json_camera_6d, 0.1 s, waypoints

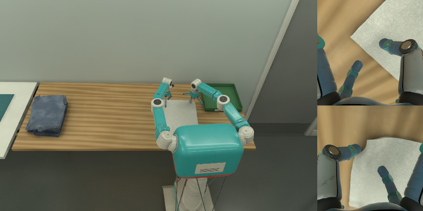R 301 -49 2305, -3 59 80, -58 64 -50, 42, tips 0 -27 123, 96 0 108, 0 28 123, -96 0 109. L 56 -60 2298, -5 61 79, 100 1 5, 42, tips 0 28 123, 95 0 110, 0 -28 123, -96 0 108. Base. Camera 1643, 4 -70 -71
{"right": {"position": [0.301, -0.049, 2.305], "rotation": [0.814, 0.484, -0.322, -0.580, 0.643, -0.500], "gripper": 0.042, "thumb": [0.000, -0.027, 0.123], "index": [0.096, 0.000, 0.108], "middle": [0.000, 0.028, 0.123], "ring": [-0.096, 0.000, 0.109]}, "left": {"position": [0.056, -0.060, 2.298], "rotation": [-0.023, -0.795, 0.607, 0.999, 0.011, 0.052], "gripper": 0.042, "thumb": [0.000, 0.028, 0.123], "index": [0.095, 0.000, 0.110], "middle": [0.000, -0.028, 0.123], "ring": [-0.096, 0.000, 0.108]}, "base": [0.000, 0.000, 0.000]}

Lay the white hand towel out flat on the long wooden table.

{"right": {"position": [0.301, -0.057, 2.291], "rotation": [0.813, 0.490, -0.314, -0.580, 0.648, -0.494], "gripper": 0.041, "thumb": [0.000, -0.028, 0.123], "index": [0.096, 0.000, 0.109], "middle": [0.000, 0.027, 0.123], "ring": [-0.096, 0.000, 0.109]}, "left": {"position": [0.056, -0.068, 2.282], "rotation": [-0.030, -0.807, 0.590, 0.998, 0.004, 0.056], "gripper": 0.042, "thumb": [0.000, 0.028, 0.123], "index": [0.096, 0.000, 0.109], "middle": [0.000, -0.028, 0.123], "ring": [-0.096, 0.000, 0.109]}, "base": [0.000, 0.000, 0.000]}
